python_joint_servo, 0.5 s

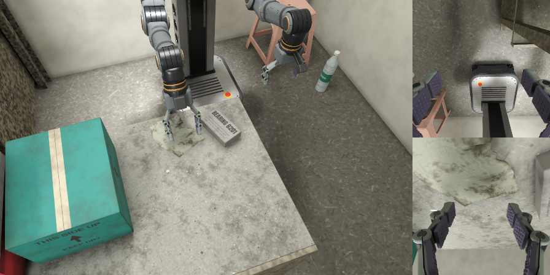R joints 43 8 70 7 -86 0, 708 -281 828, 45 -1 -89, 5 100 2, 74. L joints 45 -16 70 -13 -115 6, 597 96 829, 0 0 -100, 0 -100 0, 106. Torso joints 606. Camera 1212 -388 1590, -52 18 -84, 32 95 1
right.servo_j([0.756, 0.143, 1.217, 0.130, -1.504, 0.005])
right.gripper.move(0.074)
left.servo_j([0.779, -0.281, 1.227, -0.221, -2.015, 0.104])
left.gripper.move(0.106)
torso.move(0.606)

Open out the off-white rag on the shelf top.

right.servo_j([0.779, 0.205, 1.117, 0.355, -1.434, -0.407])
right.gripper.move(0.068)
